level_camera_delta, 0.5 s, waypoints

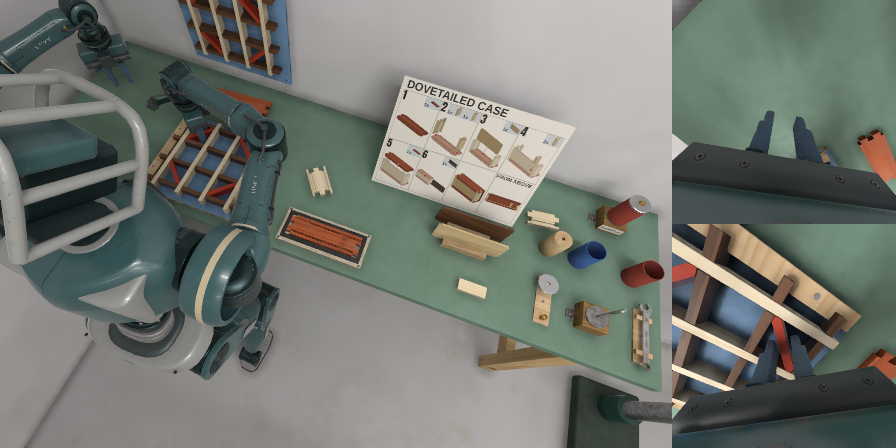R -349 868 675, -1 100 -1, -42 0 91, 20. L -572 799 801, 1 100 0, 91 0 42, 28. Base. Camera 1783, 5 91 41, 100 -6 0

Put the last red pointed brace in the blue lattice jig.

R571435466500500500508 L500500500 B500500500
